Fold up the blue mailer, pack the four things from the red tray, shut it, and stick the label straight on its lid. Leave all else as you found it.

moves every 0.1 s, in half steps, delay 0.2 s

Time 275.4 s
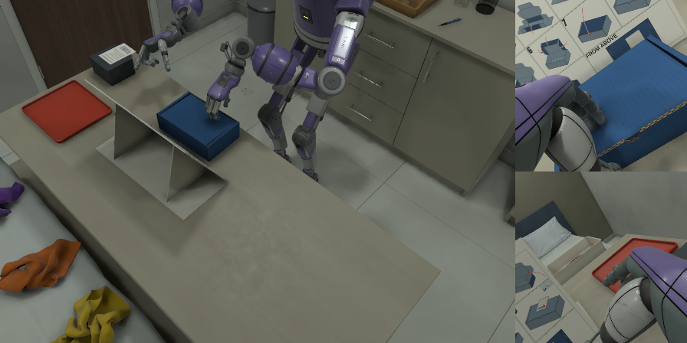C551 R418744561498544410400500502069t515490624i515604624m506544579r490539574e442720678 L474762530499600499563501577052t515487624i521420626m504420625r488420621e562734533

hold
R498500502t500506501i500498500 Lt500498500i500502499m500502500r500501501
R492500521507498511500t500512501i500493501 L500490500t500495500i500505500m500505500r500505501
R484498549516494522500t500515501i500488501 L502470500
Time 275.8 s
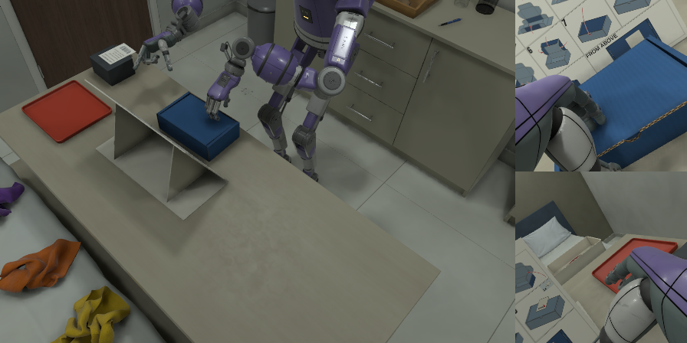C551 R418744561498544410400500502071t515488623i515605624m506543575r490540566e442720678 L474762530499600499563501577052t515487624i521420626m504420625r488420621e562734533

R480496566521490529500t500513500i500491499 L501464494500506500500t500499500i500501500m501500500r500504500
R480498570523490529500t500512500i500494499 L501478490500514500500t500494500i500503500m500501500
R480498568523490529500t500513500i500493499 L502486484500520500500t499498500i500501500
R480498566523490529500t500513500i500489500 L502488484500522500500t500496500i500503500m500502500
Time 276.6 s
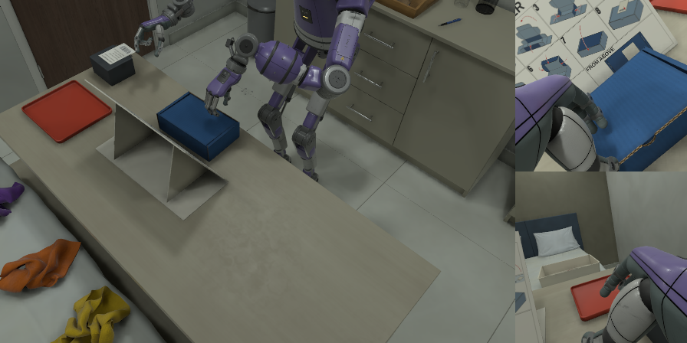C551 R409744589486567427409462483024t515521624i515576625m506544575r490540566e445699699 L475754526500600500578500563039t515480624i521426625m504425625r488425622e565729528

R482500566521490529500t500498500i500499500 L502490484500520500500
R482500566523490529500t500502500i500497500 L502488484500520500500
R480498566523490529500t500505500i500493499r500500499 L502490486500520500500
R480500568523490529500t501500500i500499500r500499500e522454521 L502490486500520500500
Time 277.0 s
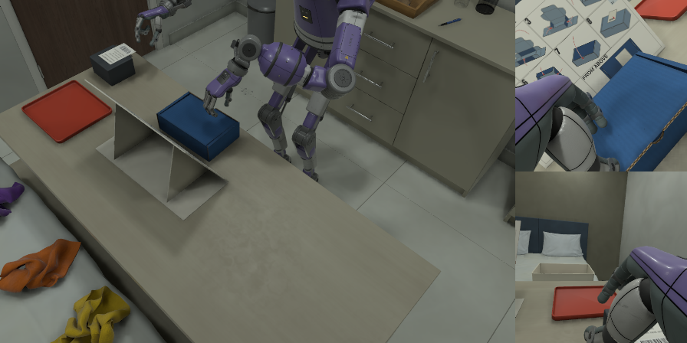C551 R405743603476574436421448469020t515523624i515571626m507544574r490540566e449686705 L476752523500600500586500550040t515481624i521425625m504425625r488425622e568727526

R480500568523490529500t500501500i500499500r500499500 L502490486500520500500
R482500566521490529500t501506499i501494499m500500499r500500499 L502488486500520500500
R482500566523490529500t500499500i499500500m500500501r500501500 L502490486500520500500
R481500564523490529500t500504499i500495499m499500500r500501500 L502490486500520500500e509482489
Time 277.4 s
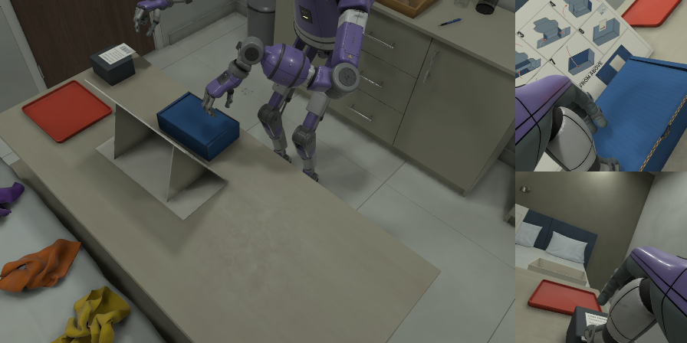C551 R400744618464577447436438454014t515526624i516566625m507543574r490540566e453676709 L476750520500600499593500537040t515481624i521425625m504425625r488425622e570724524

R487500543514494518500t499498501i499503501m500500501r500500501 L501494490502514500500
R496502518505498507500
hold
L500500500
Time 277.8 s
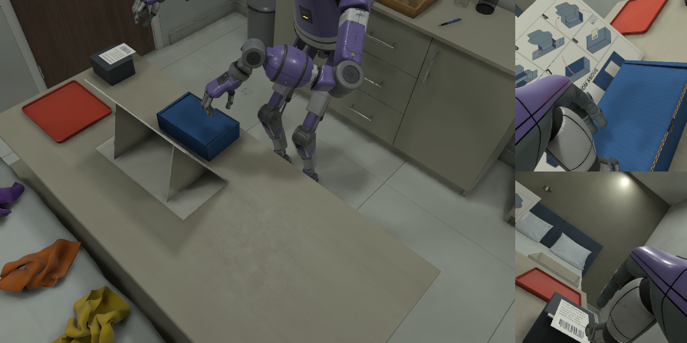C551 R397744628456577453447436444013t515527624i515567626m506543574r490540566e456671711 L476748518500600500596500527040t515481624i521425625m504425625r488425622e571722523

hold
hold
R500498500
hold
hold
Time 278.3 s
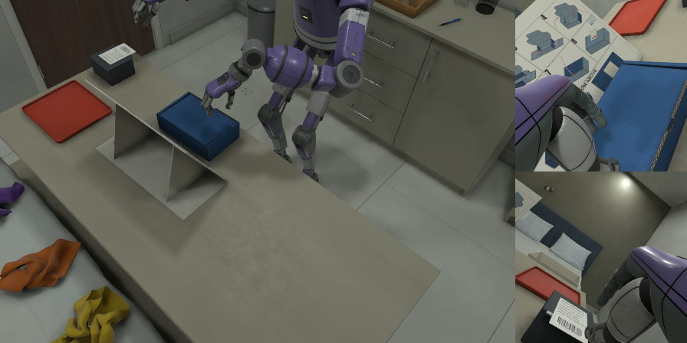C551 R397744627456577453447436444014t515526625i515567626m507543574r490540566e456671711 L476748518500600500596500527040t515481624i521425625m504425625r488425622e571722523

hold
R498522498491500511500
R494542495480500520500
R494554495475500523500 L500500502
R492552495475500523500
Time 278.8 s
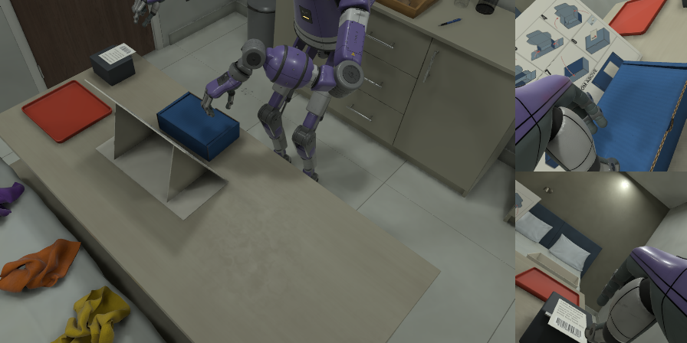C551 R396747627451570448452428449014t515526625i515568626m507543574r490540566e453678709 L476748518500600500596500527040t515481624i521425625m504425625r488425622e571722523

R493552491475502523500
R489550487477502522500
R475546471482500518500
R461538457487500513500
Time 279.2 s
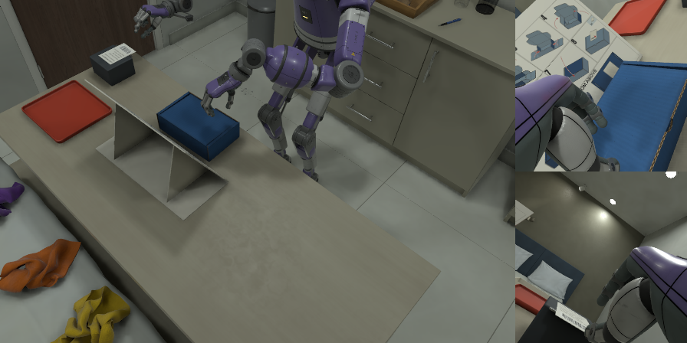C551 R395756625441553438464415462014t515526625i515568626m507543574r490540566e448696704 L476748518500600500596500527040t515481624i521425625m504425625r488425622e571722523

R459522457493502507500
R469508468
R480500482
R489500489
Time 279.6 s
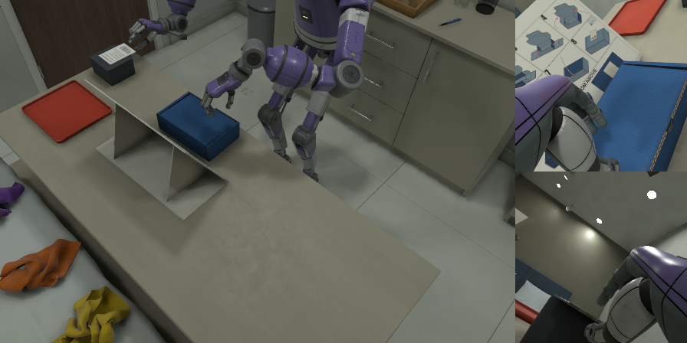C551 R386762616437542434471409470014t515526625i515568626m507543574r490540566e446709696 L476748518500600500596500527040t515481624i521425625m504425625r488425622e571722523

R495500493
hold
hold
hold
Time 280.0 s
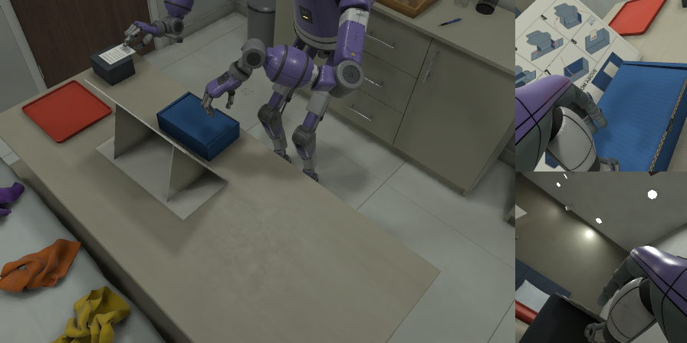C551 R385763615437542435471409469014t515526625i515568626m507543574r490540566e446710695 L476748518500600500596500527040t515481624i521425625m504425625r488425622e571722523

Rt500507500i500493500
hold
Rt500507500i501493500
Rt500506500i501493500
Rt500505500i501493500
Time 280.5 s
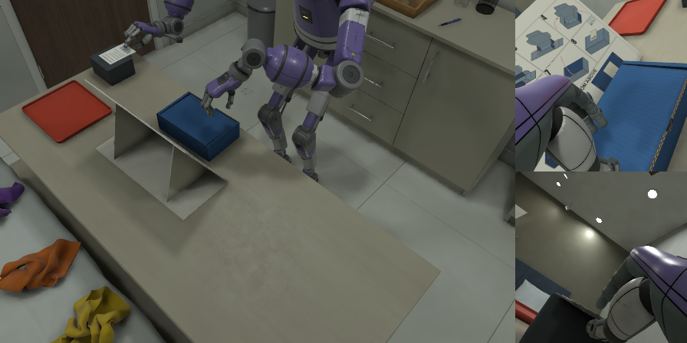C551 R385763615437542435471409469005t515533625i515561626m507543574r490540566e446710695 L476748518500600500596500527040t515481624i521425625m504425625r488425622e571722523

Rt500506499i501493499
Rt500506499i501494499
Rt500505500
Rt500502499
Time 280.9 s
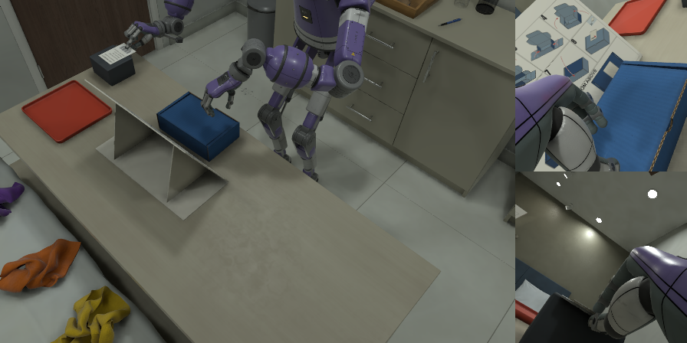C551 R385762615437542435471409469000t515539625i516554626m507543574r490540566e446710695 L476748518500600500596500527040t515481624i521425625m504425625r488425622e571722523

R498500500t501506498i501492497m500500498r500500498
R498492500t501510496i502487495m500500497r500500497
R502478502m500500497r500500497
R505456507t501511496m500500497r500500497
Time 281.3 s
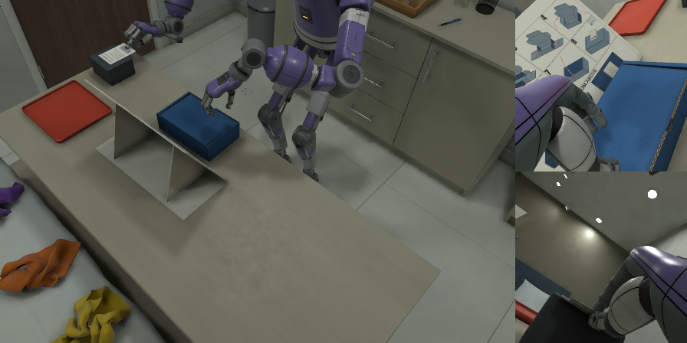C551 R385762615437542435471409470000t515539624i516553626m507543573r490540564e446709696 L476748518500600500596500527040t515481624i521425625m504425625r488425622e571722523

R513430513i502489496m500500497r500500497
R522412521m500500497r500500497
R527408527m500500497r500500497
R523432525m500500497r500501497
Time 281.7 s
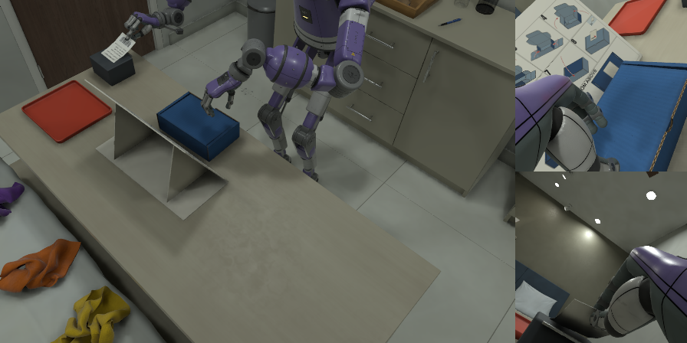C551 R387749617437543435470410469000t515541624i517551625m507543569r490540561e447698702 L476748518500600500596500527040t515481624i521425625m504425625r488425622e571722523

R513468511m500500497r500501497
hold
Rm500501497r500501498
hold
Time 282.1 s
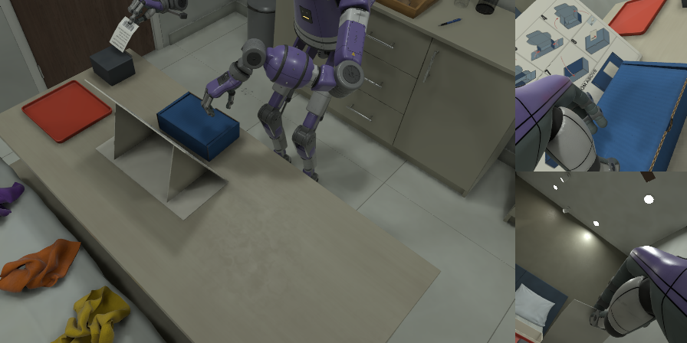C551 R390739620437543435470410469000t515541624i517551625m507544565r490541557e449689706 L476748518500600500596500527040t515481624i521425625m504425625r488425622e571722523

R514500481 L500498496500504500500
R540502446500498500500 L497496488500510500500
R559502420 L496494481502514500500
R566502411 L496492481502516500500
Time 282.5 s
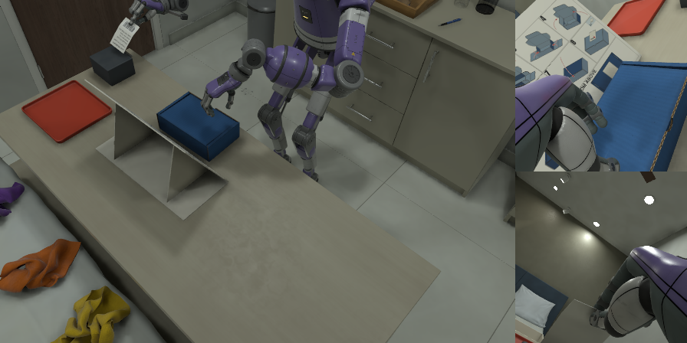C551 R394740616437543435471409469000t515541624i517551625m507545563r490542556e449691705 L476748517500600500597500524040t515481624i521425625m504425625r488425622e571721522

R566502413502500498500 L496490483502518500500
R564502413 L496492483502518500500
R566504411e483558456 L496492481502516500500
R564504413 L496492481502516500500
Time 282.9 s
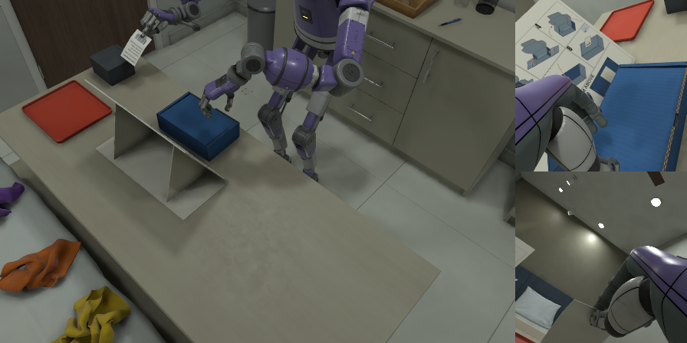C551 R410740594438544435470410468000t515541624i517551625m507545563r490542556e446702699 L475746513500600502600499510040t515481624i521425625m504425625r488425622e570719522

R566502411502498498500 L496492483502516500500
R566504413 L498494484502516500500
R564502415 L498492482500516500500
R566502415500498500500e501564420 L496492481502516500500
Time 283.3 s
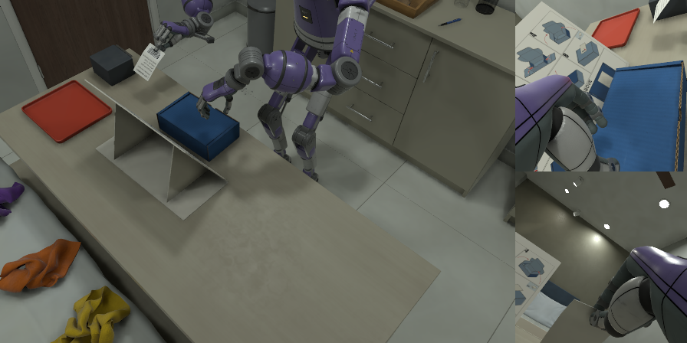C551 R423741578439545435469411467000t515541624i517551625m507545563r490542556e443716686 L474744510501600503600500499040t515481624i521425625m504425625r488425622e567717521

R564502415e504558414 L496494483502516500500
R564502413e512556411 L496494483502516500500
R566502413502498498500e518554407 L496492481502516500500
R566502413e525548404 L496492481502516500500
